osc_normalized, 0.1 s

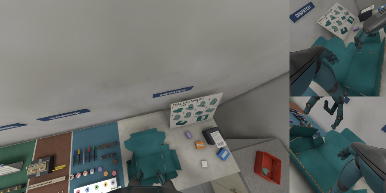R -18 -120 118, 27 16 -95, 78 54 31, 96, tips 15 -10 123, 24 104 125, 6 104 126, -10 40 66. L -8 48 186, 6 -4 -100, -86 50 -8, 88, tips 15 5 125, 23 -98 125, 6 -99 126, -10 -40 67. Base. Head 0 66. Camera 220 0 946, 41 0 -91, 0 -100 0

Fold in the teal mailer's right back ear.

[0.042, -0.014, 0.012, -0.024, 0.034, 0.095, -1.00, 0.000, 0.000, 0.000, 0.000, 0.000, 0.000, 0.000, 0.000, 0.000, 0.000, 0.000, 0.000, 0.051, -0.068, -0.077, 0.015, 0.026, 0.022, -0.84, 0.000, 0.000, 0.000, 0.000, 0.000, 0.000, 0.000, 0.000, 0.000, 0.000, 0.000, 0.000, 0.000, 0.000, 0.000, 0.000, 0.000]
